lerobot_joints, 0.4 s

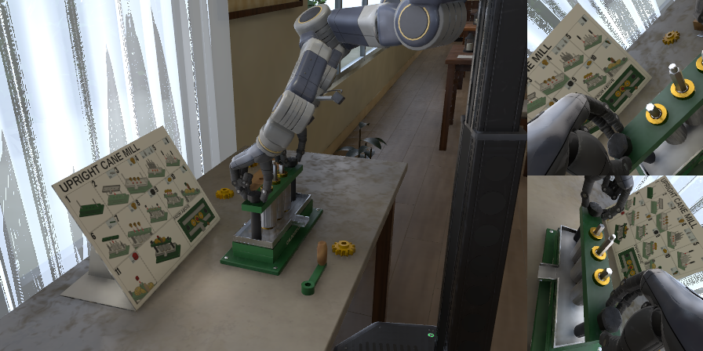R joints 42 63 -115 115 27 -55 50, 372 -20 170, 0 -1 -100, 73 68 0, 29, tips 14 23 124, 24 68 126, 6 67 125, -10 40 65, -21 39 59. L joints -40 81 123 111 -31 -77 -117, 431 209 171, 0 0 -100, -90 44 0, 31, tips 15 -23 124, 24 -70 125, 6 -67 126, -10 -40 66, -21 -39 59. Torso joints 680. Base. Camera 241 1200 622, 15 -91 -37, -99 -15 -3
{"right_j1.pos": 41.6, "right_j2.pos": 63.4, "right_j3.pos": -115.1, "right_j4.pos": 115.1, "right_j5.pos": 26.7, "right_j6.pos": -54.7, "right_j7.pos": 50.3, "right_grip.pos": 30, "right_thumb_x.pos": 14.3, "right_thumb_y.pos": 23.2, "right_thumb_z.pos": 124.1, "right_index_x.pos": 24.2, "right_index_y.pos": 68.0, "right_index_z.pos": 125.6, "right_middle_x.pos": 6.5, "right_middle_y.pos": 66.9, "right_middle_z.pos": 125.1, "right_ring_x.pos": -9.5, "right_ring_y.pos": 40.4, "right_ring_z.pos": 65.3, "right_little_x.pos": -21.3, "right_little_y.pos": 38.7, "right_little_z.pos": 58.9, "left_j1.pos": -40.3, "left_j2.pos": 81.3, "left_j3.pos": 122.8, "left_j4.pos": 111.0, "left_j5.pos": -31.5, "left_j6.pos": -77.5, "left_j7.pos": -117.3, "left_grip.pos": 33, "left_thumb_x.pos": 15.1, "left_thumb_y.pos": -22.6, "left_thumb_z.pos": 124.5, "left_index_x.pos": 23.6, "left_index_y.pos": -70.4, "left_index_z.pos": 125.5, "left_middle_x.pos": 6.4, "left_middle_y.pos": -67.2, "left_middle_z.pos": 125.8, "left_ring_x.pos": -10.2, "left_ring_y.pos": -39.9, "left_ring_z.pos": 66.0, "left_little_x.pos": -21.2, "left_little_y.pos": -39.1, "left_little_z.pos": 59.5, "t1.pos": 679.7, "forward.pos": 0.0, "left.pos": 0.0, "turn_left.pos": 0.0}

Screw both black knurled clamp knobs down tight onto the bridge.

{"right_j1.pos": 41.9, "right_j2.pos": 61.7, "right_j3.pos": -114.5, "right_j4.pos": 115.5, "right_j5.pos": 25.1, "right_j6.pos": -56.6, "right_j7.pos": 51.4, "right_grip.pos": 10, "right_thumb_x.pos": 17.7, "right_thumb_y.pos": 50.9, "right_thumb_z.pos": 115.5, "right_index_x.pos": 21.9, "right_index_y.pos": 54.6, "right_index_z.pos": 121.6, "right_middle_x.pos": 5.5, "right_middle_y.pos": 55.2, "right_middle_z.pos": 120.0, "right_ring_x.pos": -9.6, "right_ring_y.pos": 40.6, "right_ring_z.pos": 62.6, "right_little_x.pos": -20.4, "right_little_y.pos": 38.8, "right_little_z.pos": 56.2, "left_j1.pos": -40.1, "left_j2.pos": 80.4, "left_j3.pos": 121.5, "left_j4.pos": 110.3, "left_j5.pos": -32.5, "left_j6.pos": -79.5, "left_j7.pos": -118.3, "left_grip.pos": 10, "left_thumb_x.pos": 16.8, "left_thumb_y.pos": -46.9, "left_thumb_z.pos": 117.7, "left_index_x.pos": 22.6, "left_index_y.pos": -59.4, "left_index_z.pos": 122.4, "left_middle_x.pos": 5.5, "left_middle_y.pos": -56.9, "left_middle_z.pos": 121.3, "left_ring_x.pos": -10.3, "left_ring_y.pos": -40.5, "left_ring_z.pos": 63.8, "left_little_x.pos": -21.2, "left_little_y.pos": -39.1, "left_little_z.pos": 57.7, "t1.pos": 679.2, "forward.pos": -0.1, "left.pos": 0.1, "turn_left.pos": 0.0}
